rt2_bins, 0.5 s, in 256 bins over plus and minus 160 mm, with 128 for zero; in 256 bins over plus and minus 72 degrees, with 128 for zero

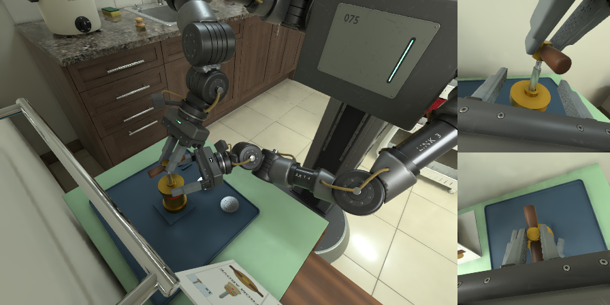R 614 -181 191, 61 0 -79, -1 -100 0, 21. L 610 -179 134, 92 -38 -7, -38 -93 -1, 84. Base. Camera 767 173 590, -51 -50 -70, -73 68 4

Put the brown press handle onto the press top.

0 128 128 128 128 128 128 255 128 128 128 128 128 128 183 128 128 128
